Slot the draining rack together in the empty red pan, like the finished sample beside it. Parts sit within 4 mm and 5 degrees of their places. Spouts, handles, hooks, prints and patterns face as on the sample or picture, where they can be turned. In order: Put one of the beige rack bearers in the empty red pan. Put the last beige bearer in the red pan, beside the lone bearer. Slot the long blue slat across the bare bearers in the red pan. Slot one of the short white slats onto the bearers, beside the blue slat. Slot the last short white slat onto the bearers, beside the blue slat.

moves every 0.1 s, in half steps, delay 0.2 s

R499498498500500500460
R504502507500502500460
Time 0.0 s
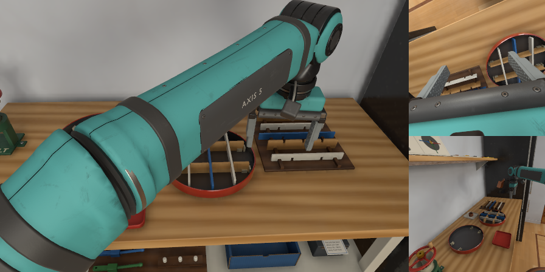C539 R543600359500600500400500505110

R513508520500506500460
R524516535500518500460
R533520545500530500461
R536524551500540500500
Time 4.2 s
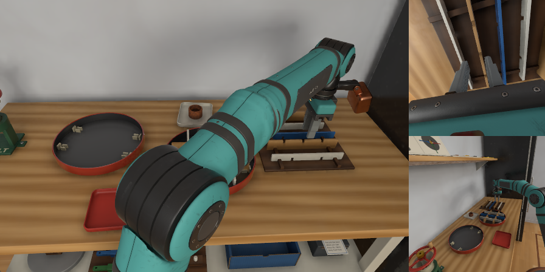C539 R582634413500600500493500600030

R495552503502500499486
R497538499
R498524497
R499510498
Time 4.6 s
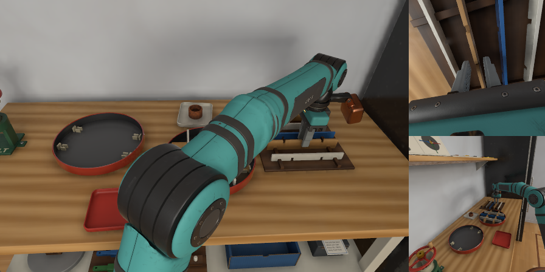C539 R581645415500600500493500600016

hold
hold
R497496499500500500484
hold
hold
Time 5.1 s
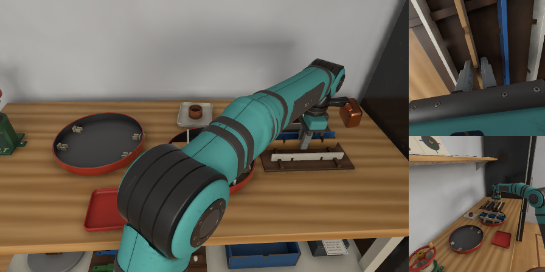C539 R581647415500600500493500600016

hold
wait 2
R498482497
R496462498
R490432499
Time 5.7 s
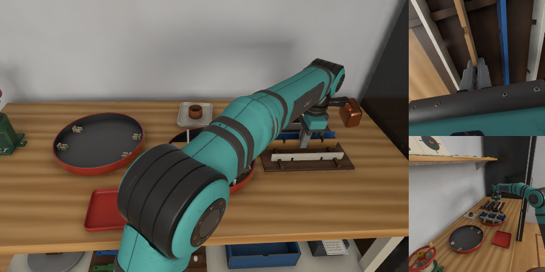C539 R581647415500600500493500600005

R477416500
R443420503
R406440504501502502500
R378466508501504502500
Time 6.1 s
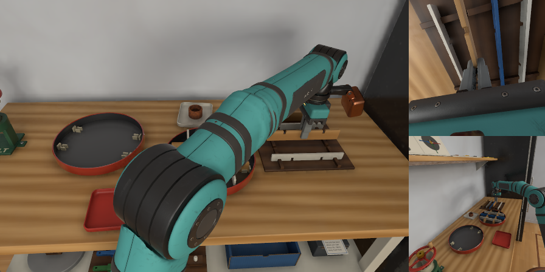C539 R577635415500600500493500600005

R366484508499506503500
R362494508499506503500
R363496507499506503500
R363496507
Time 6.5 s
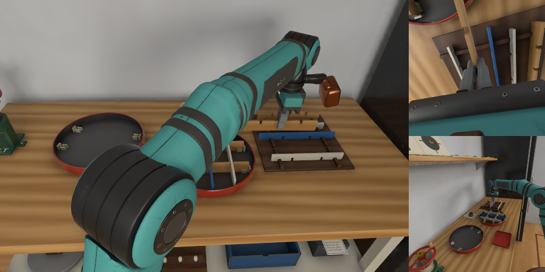C539 R558631417500600500496500600005

R364498509501506502500
R363498510502506503500
R363498510500506504500
R363496507499506503500
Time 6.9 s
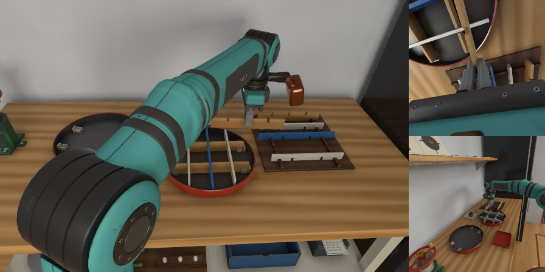C539 R534631419499600500499500600005

R364496509499506503500
R362496508499506503500
R363496510500506504500
R363498510
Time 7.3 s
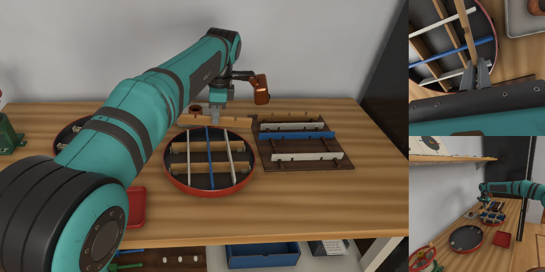C539 R507631421497600500503500600005

R364496509502506503500
R364496509501506502500
R364498509499506503500
R364498509499506503500
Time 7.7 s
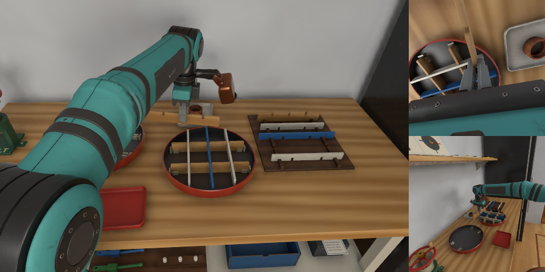C539 R485631422496600501507500600005

R364498509500506504500
R364496509502506503500
R364496509502506503500
R364496509499506503500
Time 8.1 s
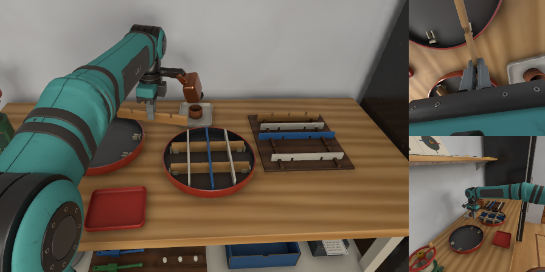C539 R461631424495600501511500599005

R367498510499504503500
R379506509499504503500
R395516506
R428524505
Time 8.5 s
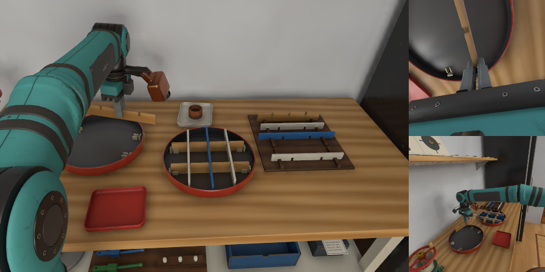C539 R437631426494600501514500599005

R459526502
R484516501
R496506498
hold
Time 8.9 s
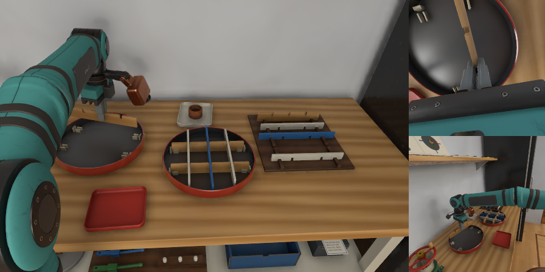C539 R425635427494600501515500599005

hold
hold
hold
R504498500
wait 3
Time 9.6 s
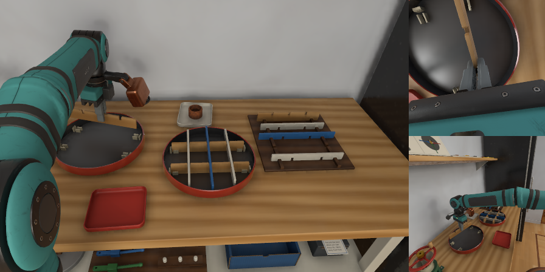C539 R425636427494600501515500599005

R502506499
R502516499500502500500
R502526499
R501530497
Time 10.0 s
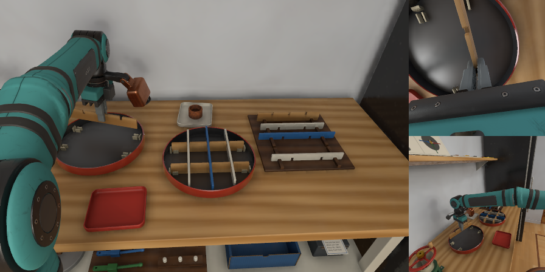C539 R425636427494600501515500599005

R502530496
R502526496
R505520497
R505518497
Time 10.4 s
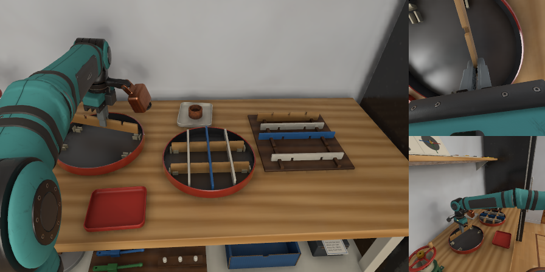C539 R425642427494600501516500599005

R505514497501500497500
R503510498500500496500
R502510499500500493500
R500510500499500491500
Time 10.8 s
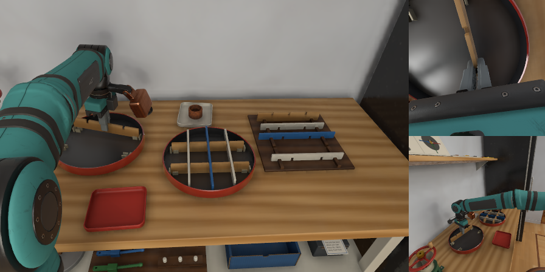C539 R425646427494600501515500599005

R500510500
R499508498499500494500
hold
hold
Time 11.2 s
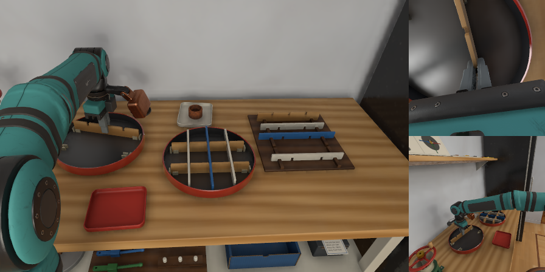C539 R425648427499600500515500599005

hold
R502500499500500500525
hold
hold
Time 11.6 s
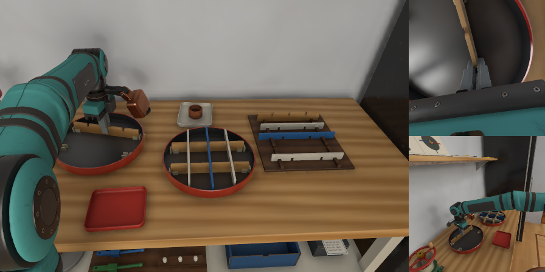C539 R425648427500600500515500599005

hold
R501488497
R501472497
R509446499
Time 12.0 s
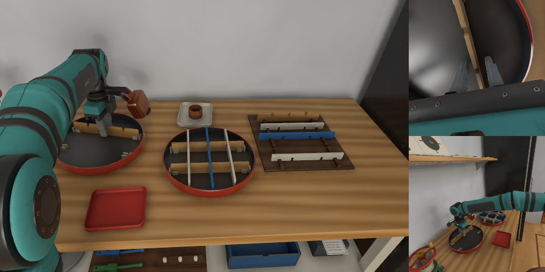C539 R425649427500600500515500599030

R522422501
R551418506500498500500
R585436511
R612464518500496500500
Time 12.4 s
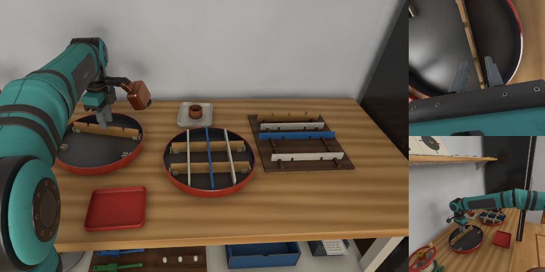C539 R427639428500600500515500599030

R625484519500494500500
R629494519500494500500
R631498518500494500500
R631500518500494500500
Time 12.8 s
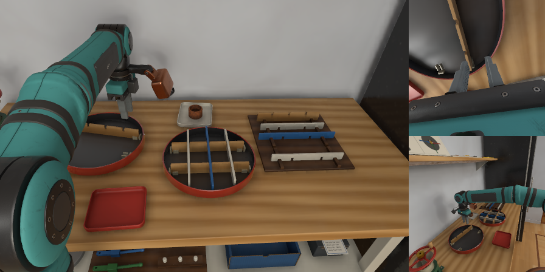C539 R447633431500600500512500599030

R630500520502494499500
R630498520502494499500
R629498519
R629500519499494498500
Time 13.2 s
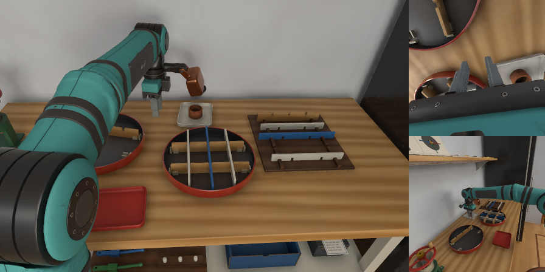C539 R470633435499600500509500600030

R629498519501494497500
R629498519501494497500
R629498519502494499500
R628498520
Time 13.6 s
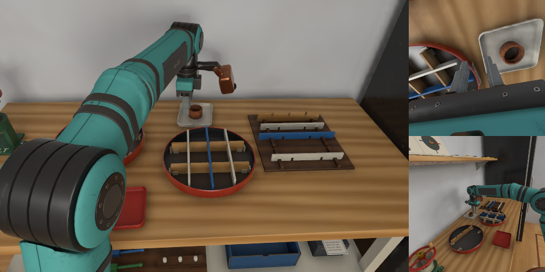C539 R493633438500600500505500600030

R628500520500494500500
R628498520
R628500520499494498500
R627498518501494497500
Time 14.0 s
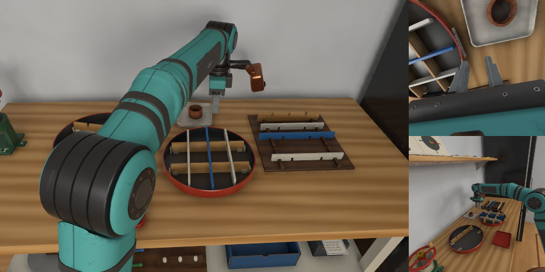C539 R516633442499600500502500600030

R627498518502494499500
R627498518502494499500
R628498520500494500500
R628498520499494498500
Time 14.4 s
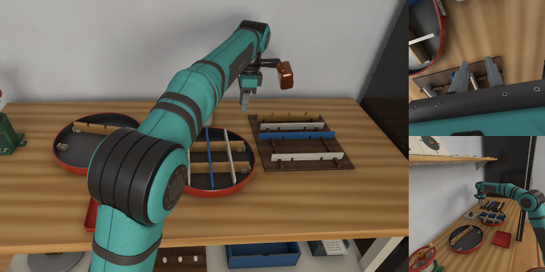C539 R539633446499600500498500600030

R628498520499494498500
R621498517
R608498515502496499500
R587498512
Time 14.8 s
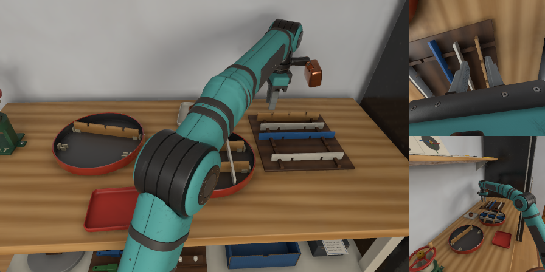C539 R563633450500600500494500600030

R561498507
R535498504
hold
hold
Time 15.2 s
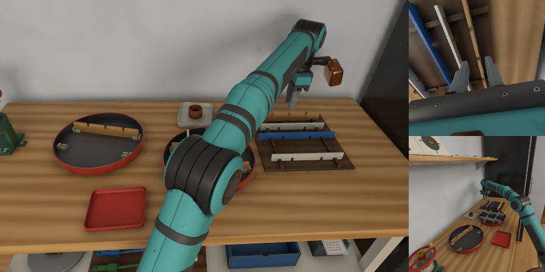C539 R578634452500600500493500600030

R499496498
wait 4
R494494499
hold
R494496499
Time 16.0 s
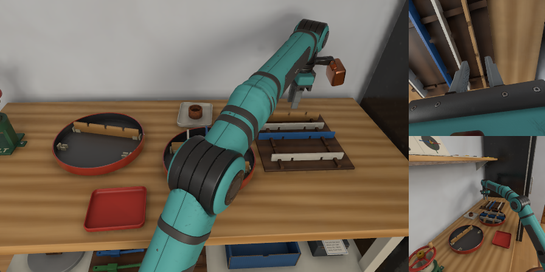C539 R579634452500600500493500600030

hold
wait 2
R496514498
R496534498
R499556498
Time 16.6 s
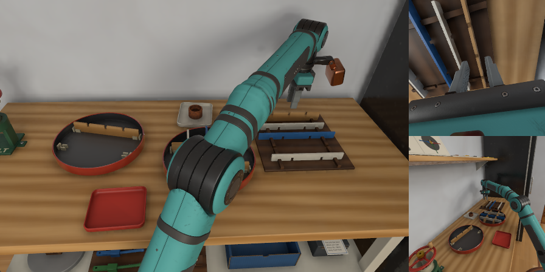C539 R578634452500600500493500600030

R499562498500500500486
R499554498
R496536498
R498516497
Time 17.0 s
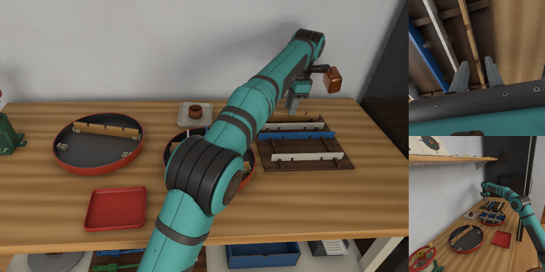C539 R578644452500600500493500600017

hold
R499498498
R497496499500500500484
hold
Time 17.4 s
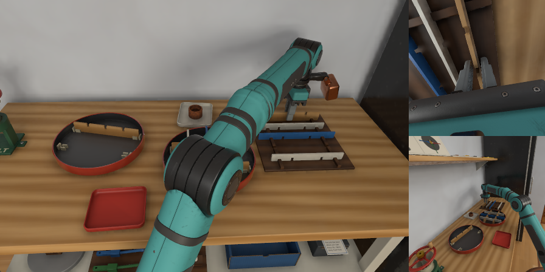C539 R578647452500600500493500600016

hold
hold
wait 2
R499482498
R498464497
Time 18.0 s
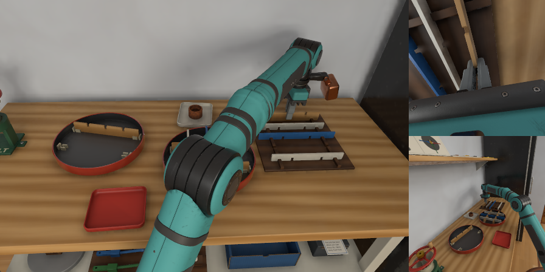C539 R578647452500600500493500600005

R492436495
R479416492
R447420483
R413436474500502500500
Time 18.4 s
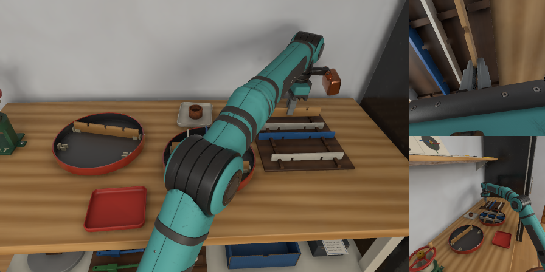C539 R578641452500600500493500600005

R386462465500504500500
R374480460501504502500
R371494460499506503500
R371496460499506503500
